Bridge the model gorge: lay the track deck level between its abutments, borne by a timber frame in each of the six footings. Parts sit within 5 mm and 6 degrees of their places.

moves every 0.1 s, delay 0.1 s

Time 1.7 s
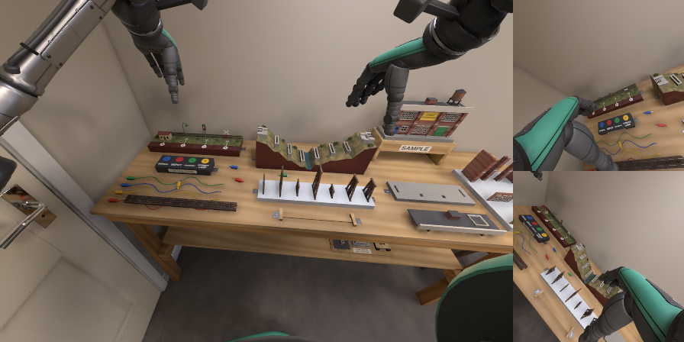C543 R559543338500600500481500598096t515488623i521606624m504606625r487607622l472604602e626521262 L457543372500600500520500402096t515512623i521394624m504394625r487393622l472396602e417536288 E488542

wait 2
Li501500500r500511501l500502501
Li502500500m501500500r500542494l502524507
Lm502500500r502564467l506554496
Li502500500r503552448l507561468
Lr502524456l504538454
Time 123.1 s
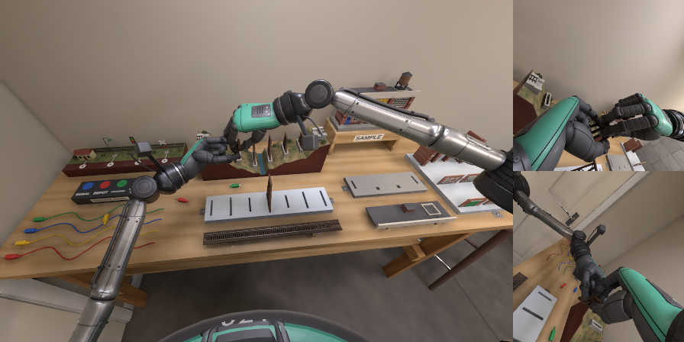C547 R493578344464591522407465493000t515539624i523554625m506554625r490540560l479541554e602550293 L491581346600503508508500400019t515477625i515431625m507456565r490458558l479459553e432603237 E494546

Lt500498500i500502500
Lt500501500i500499500
Rr500501498l500501498 Lt500501500i500499500
Lt500502500i500498500
Lt500503500i500498500
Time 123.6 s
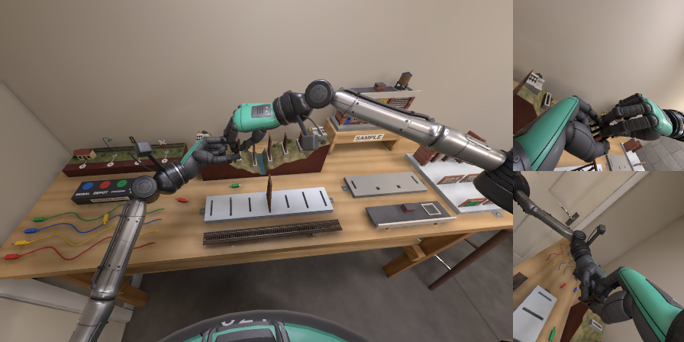C547 R493578344464591522407465493000t515539624i523554625m506554625r490541557l479541552e602550293 L491581346600503508508500400021t515479625i515429626m507456565r490458558l479459553e432603237 E494546

Rt501508497i499495498m500496498r499502499 Lt500506500i500494500m500500501r500500501l500501501
Lt500507500i500492500m500501505r500501504
Lm500500506r500501505l500501502
Lm500500506r500501505
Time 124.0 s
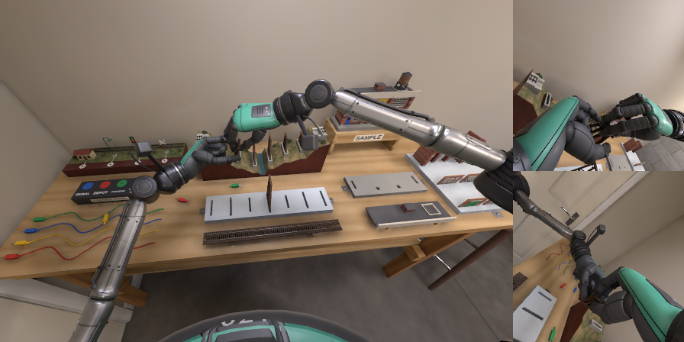C547 R493578345464591522407465493000t515539624i523554625m506554625r490543556l478542551e602550293 L491581346600503509508500400029t514484625i515423626m507456567r490458560l479459554e432603237 E494546

Lm500500504r500501503l500500502
Lm500500503r500500502l500500502
L499499500r500500502
L492499499l500500502
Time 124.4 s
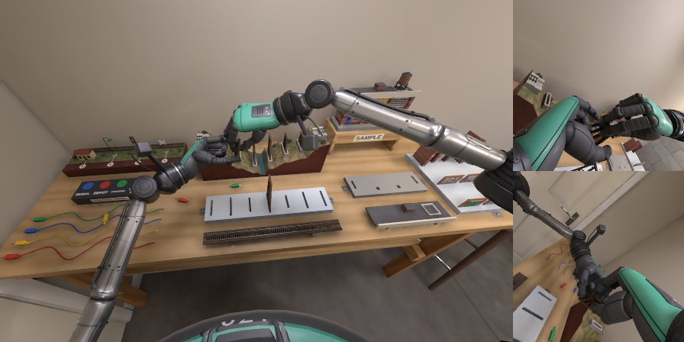C547 R493578345464591522407465493000t515539624i523554625m506554625r490543556l478542551e603550293 L491581346600503509509500400033t514487625i515420626m507457573r490460565l478460556e432603237 E494546

L483499498
L471500496l500500502
L462500494
L466500492500500506500
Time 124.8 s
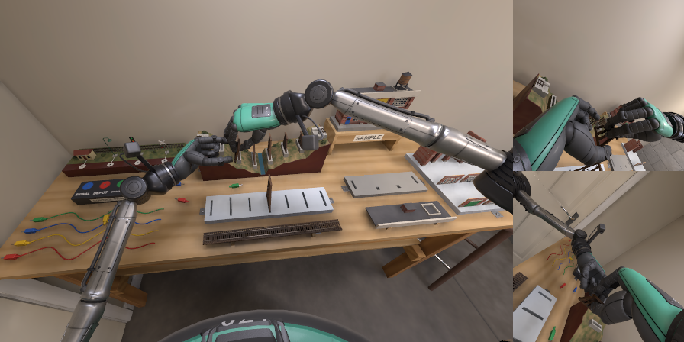C547 R493578345464591522407465493000t515539624i523554625m506554625r490543556l478542551e602550293 L484581345600503509509500400033t514487625i515420626m507456574r490459566l478460558e429603236 E494546

L476500492499500513500l501501501
L483500493498500517500
L486501493498500518500
L486501492498500518500
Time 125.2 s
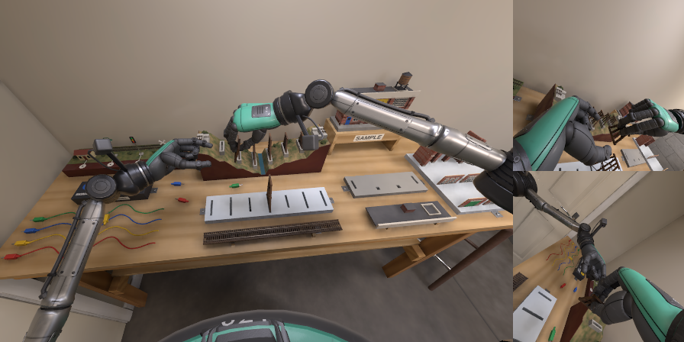C547 R493578345464591522407465493000t515539624i523554625m506554625r490543556l478542551e603550293 L473582342598519509509500400033t514487625i515420626m507456574r490459566l479461559e419600233 E494546

L486501491498500519500
L486501491498500519500
R499499501 L487502491498500519500
R497500505501500499500 L487503491498501518500
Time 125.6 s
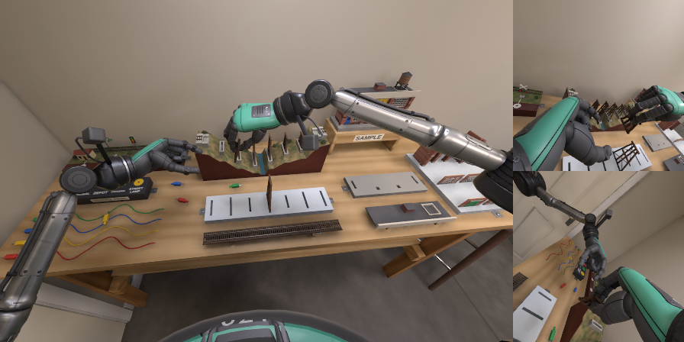C547 R493578345464591522407465493000t515539624i523554625m506554625r490543556l478542551e603550293 L466584338589545508509500400033t514487625i515420626m507456574r490459566l479461560e408594233 E494546

R493501511502500497500 L487503491498501518500
R488503522503500494500 L487502491498500519500
R483503530504501492500e472491520 L487502491498500519500
R480503535505501491500 L488503491498500518500
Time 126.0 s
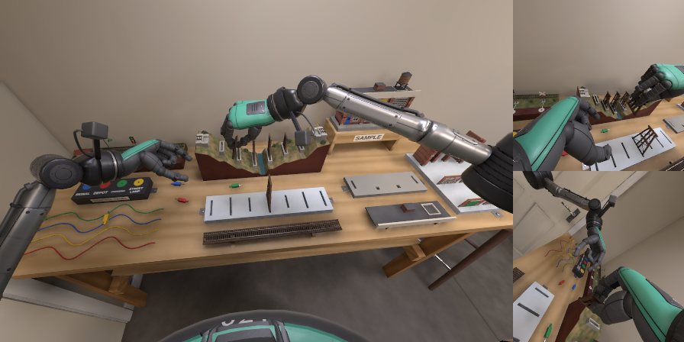C547 R490578350468592524405469492000t515539624i523554625m506554625r490543556l478542551e597550297 L460586335573568506508500400033t514487625i515420626m507456574r490459566l479461560e400588234 E494546

R479504536506501490500t500511497i499494498 L488503491498500518500
R479505536506500491500t500512496m500495498 L488503491498500519500
R480506535506500491500t501513496 L488503491498500519500
R481509534506501490500i499493497 L489503491498500518500
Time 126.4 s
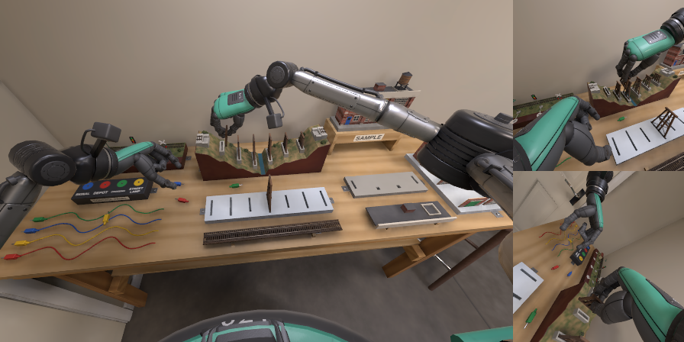C547 R482581365481593531402483491000t515539624i524554625m506554625r490543556l478542551e582546306 L454588331552585505509500400033t514487625i515420626m507456574r490459566l479461560e394582235 E494546

R481513533507501490500m500494497 L489503491498500518500
R484520527505500492500 L488504491498500519500
R489524520504500495500 L488504491498500519500
R494526512503500497500e481505500 L489504491498500518500
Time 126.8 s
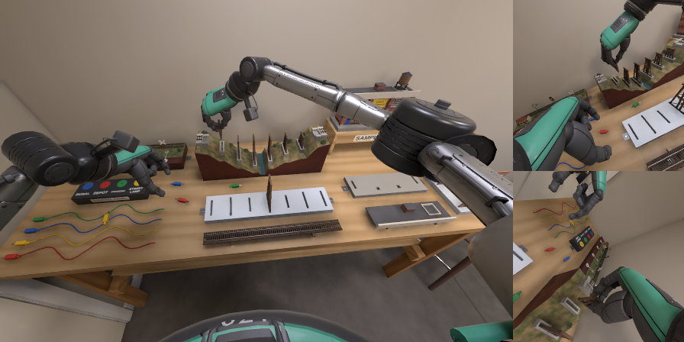C547 R475586379494593537400497490000t515539624i524553625m506554625r490543556l478542551e563544310 L448590327527596503509500400033t514487625i515420626m507456574r490459566l479461560e390576237 E494546

R498524506e491506499 L490503492498500516500
R500518502t501510496i498495498m499495497 L493502494498500512500
R501511500t501508497i498496499m499496498 L496501496499500508500
R500504499 L498501498
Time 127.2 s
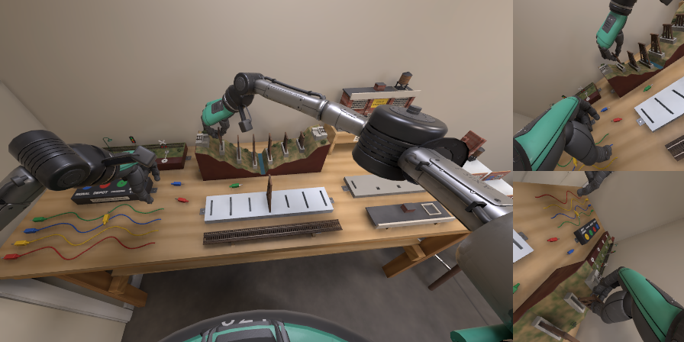C547 R473596383497592540400500490000t515539624i524553625m506554625r490543556l478542551e558546310 L442591324504600500509500400033t514487625i515420626m507456574r490459566l479461560e387572240 E494546

hold
Ri499495498
hold
hold
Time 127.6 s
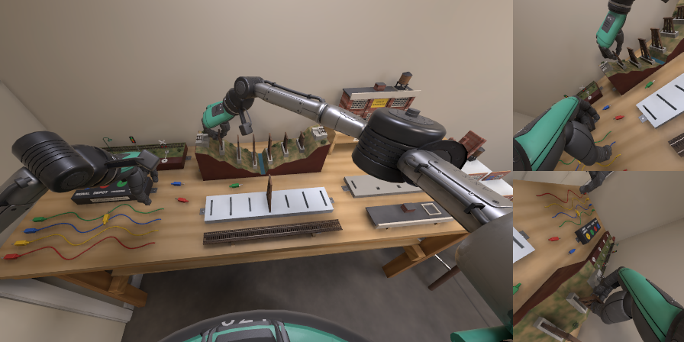C547 R473597382497592540400500490000t515539624i523554626m506554625r490543556l478542551e558547310 L441592323501600500509500400033t514487625i515420626m507456574r490459566l479461560e387572240 E494546

hold
hold
R501501501499500501500
R501502502497500503500 L500499500500500501500
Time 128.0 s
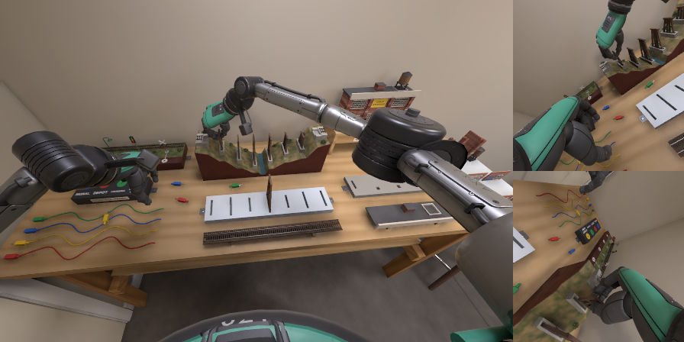C547 R473597382496592540400500490000t515539624i523554625m506554625r490543556l478542551e558547310 L441592323501600500509500400033t514487625i515420626m507456574r490459566l479461560e387572240 E494546

R501504502496499505500
R502505502496498505500
R502504501497499504500
R501503500
